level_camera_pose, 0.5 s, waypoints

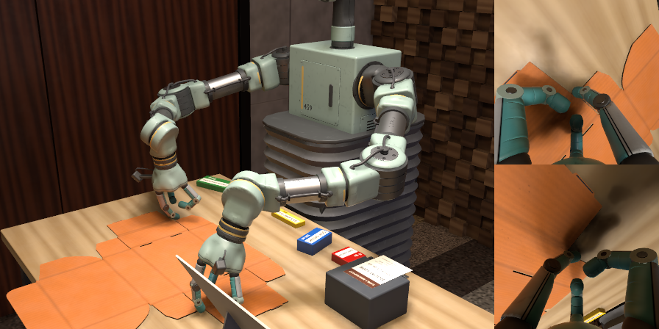R -194 642 1392, 11 99 12, 69 -17 70, 10, tips 0 -1 147, 17 9 108, -16 10 109. L -93 643 967, -37 91 -18, -82 -41 -39, 10, tips 0 1 147, 16 -10 108, -16 -10 108. Base. Camera 657, 0 34 94, 100 1 0
R452660598511599512569483570010t500500500i500500500m500500500 L477661492463591482418459461010t500500500i500500500m500500500 B500500500

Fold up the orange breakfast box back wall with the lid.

R457661618512599512569483570012t500497502m500499500 L478660512463591482418459460010t500500501m499501500
